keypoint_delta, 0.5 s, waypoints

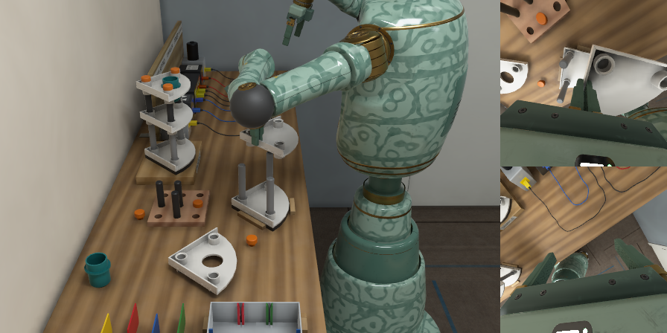R 138 512 1863, -25 96 11, 40 0 92, 110. L 9 647 1324, -1 100 0, 72 1 69, 3. Base. Camera 850, -1 48 88, 100 2 0

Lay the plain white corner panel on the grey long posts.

R500500500 L474515428498499499505500505
